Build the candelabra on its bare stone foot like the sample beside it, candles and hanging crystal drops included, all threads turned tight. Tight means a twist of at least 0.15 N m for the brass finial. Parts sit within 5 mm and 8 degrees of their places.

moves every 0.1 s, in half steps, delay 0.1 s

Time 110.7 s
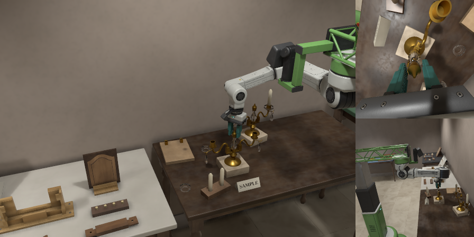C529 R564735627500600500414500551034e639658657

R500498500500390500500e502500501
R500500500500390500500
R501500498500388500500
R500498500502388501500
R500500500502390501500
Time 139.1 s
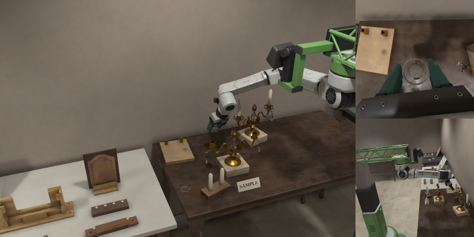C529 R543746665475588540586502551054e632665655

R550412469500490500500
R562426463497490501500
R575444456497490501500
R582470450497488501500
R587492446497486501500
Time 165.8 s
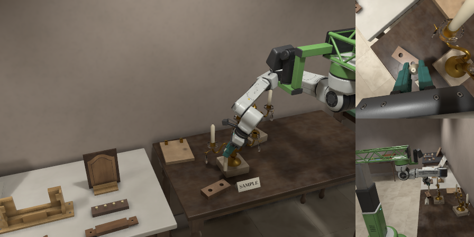C529 R550736591454588510521500598019e621663651

R540410544498512499500
R546416546498512499500e568434522
R553426554499514502500
R560440563499516502500
R567462571500516500500
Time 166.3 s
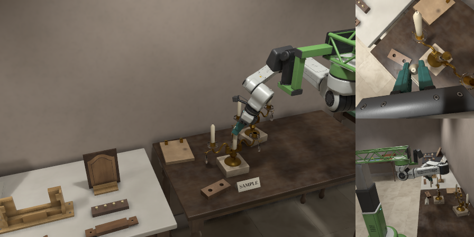C529 R562713604455588515533501594019e638647657

R571484575500516500500
R574496579499518502500
R574498579499518502500e625492493
R573500576500516500500e617492484
R570500570500516500500e609492478
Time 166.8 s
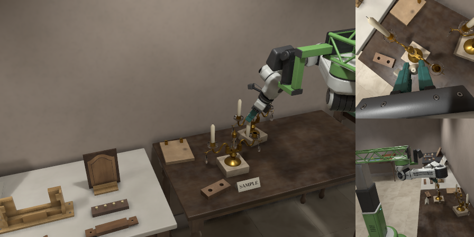C529 R584710627457588522548502587019e677642658

R555500555500514500500
R536500539500508500500
R518500521500504500500
hold
R500498500
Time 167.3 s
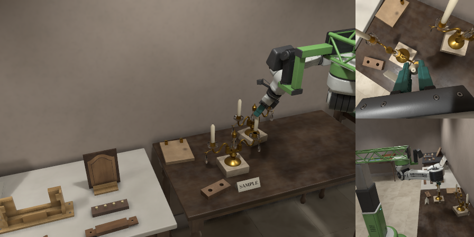C529 R593710636459588524555503584019e691642654

hold
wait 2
R498510499
R498522499502500501500
R498526499
R499522497
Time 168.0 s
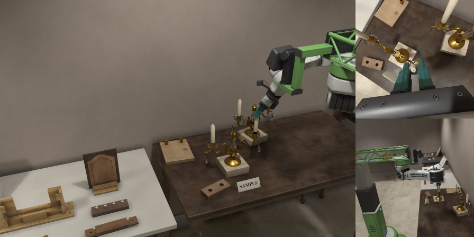C529 R592713636458587525555502584019e690645655

R498522499
R500526500
R498528499499500502500
R498526499
R498518499
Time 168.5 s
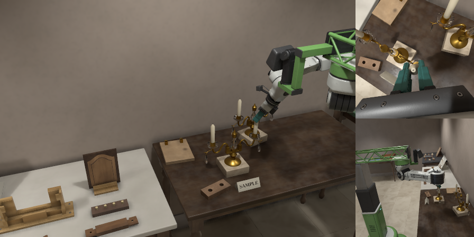C529 R592719636458587525555502584019e690649655

hold
hold
R498502499500500500514
hold
hold
hold
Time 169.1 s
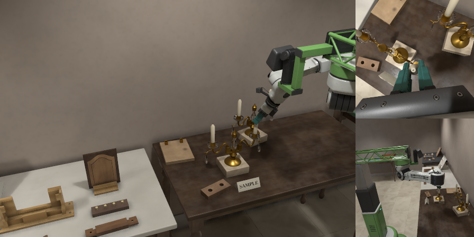C529 R592721636458587525555502584019e689650655

hold
hold
R502494501
R502474501
R503450499e509458496
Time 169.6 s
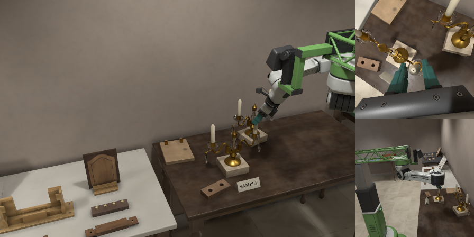C529 R592721636458587525555502584033e689650655

R507426499e514440489
R511408497e520432483
R518404491e530434477
R523410487e534440473
R522428489
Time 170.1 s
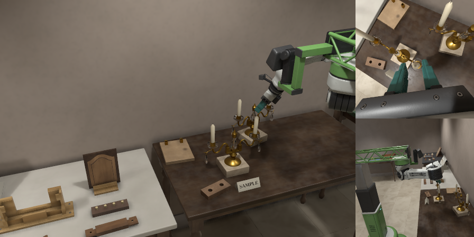C529 R595699635458587525555502584033e696632650

R516450490
R508474493
hold
hold
hold
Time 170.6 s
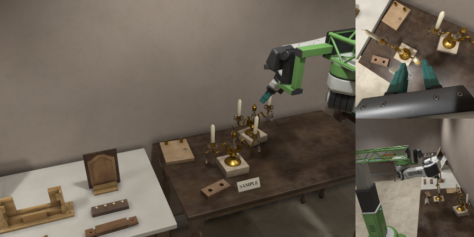C529 R598689633458587525555502584033e699628648

hold
hold
hold
hold
hold
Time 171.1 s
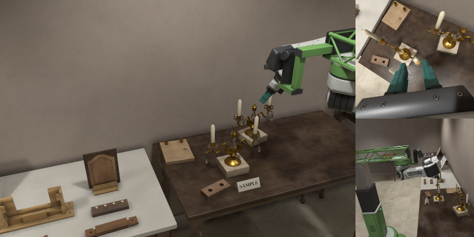C529 R598690633458587525555502584033e699628648

hold
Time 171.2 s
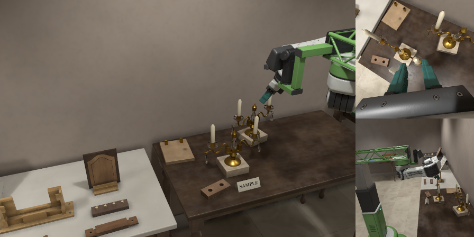C529 R598690633458587525555502584033e699628648

hold
hold
hold
hold
hold
hold
hold
hold
R500498500
hold
hold
hold
hold
R500500500
done
